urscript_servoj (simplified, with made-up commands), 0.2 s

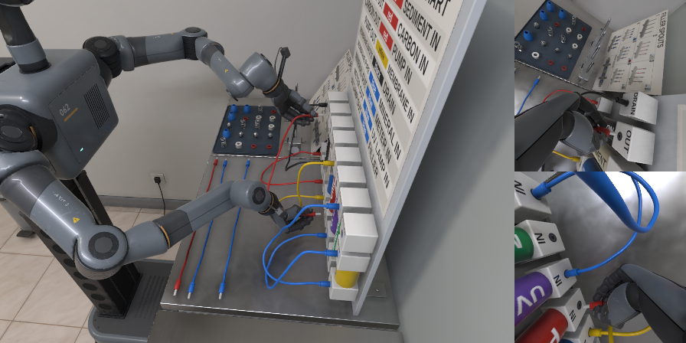R joints 47 36 -62 85 34 -45 -151, 724 -54 76, 83 52 -21, -11 -21 -97, 5, tips 15 37 123, 24 58 125, 6 59 125, -13 53 121. L joints 71 55 -67 101 49 -80 -152, 724 166 280, 89 -23 -40, 20 -60 78, 3, tips 15 -40 123, 25 -61 125, 6 -57 124, -13 -51 120. Torso joints 767. Base. Camera 663 -668 791, -10 74 -67, 99 10 -3
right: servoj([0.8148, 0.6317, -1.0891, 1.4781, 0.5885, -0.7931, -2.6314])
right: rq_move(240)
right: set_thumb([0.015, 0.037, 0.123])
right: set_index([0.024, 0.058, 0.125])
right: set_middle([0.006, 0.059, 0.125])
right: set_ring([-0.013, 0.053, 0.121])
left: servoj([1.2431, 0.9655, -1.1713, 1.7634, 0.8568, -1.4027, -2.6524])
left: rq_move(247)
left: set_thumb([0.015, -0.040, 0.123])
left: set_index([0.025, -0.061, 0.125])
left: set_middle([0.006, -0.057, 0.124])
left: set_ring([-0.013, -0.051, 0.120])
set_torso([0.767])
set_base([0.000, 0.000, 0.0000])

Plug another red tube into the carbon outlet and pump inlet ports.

right: servoj([0.8523, 0.6125, -1.0869, 1.4434, 0.6635, -0.8384, -2.6412])
right: rq_move(255)
right: set_thumb([0.018, 0.050, 0.119])
right: set_index([0.024, 0.048, 0.122])
right: set_middle([0.006, 0.055, 0.123])
left: servoj([1.2434, 0.9655, -1.1707, 1.7440, 0.8644, -1.3718, -2.6932])
left: rq_move(255)
left: set_thumb([0.019, -0.057, 0.116])
left: set_index([0.024, -0.048, 0.119])
left: set_middle([0.006, -0.052, 0.121])
left: set_ring([-0.013, -0.051, 0.119])
set_base([0.000, 0.000, 0.0001])
